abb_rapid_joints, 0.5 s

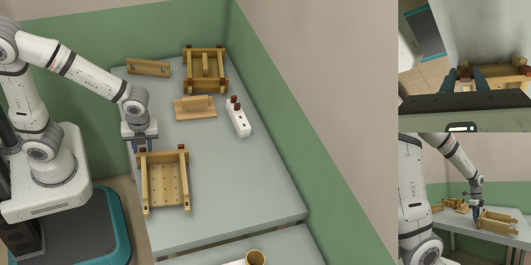R joints 22 -5 131 0 53 79, 362 -125 73, 1 -1 -100, 98 -20 1, 35. Torso joints 292. Base. Camera 250 -961 1152, 22 60 -77, 95 -31 3
MoveAbsJ [22.2,-4.9,131.1,-0.4,53.3,79.4], vmax, fine, tool0;
g_MoveTo 35.4;
Set_torso [292.1];
Set_base [0.0,0.0,0.0];

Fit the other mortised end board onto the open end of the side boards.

MoveAbsJ [12.5,-7.0,128.7,-0.1,57.8,81.4], vmax, fine, tool0;
g_MoveTo 44.0;
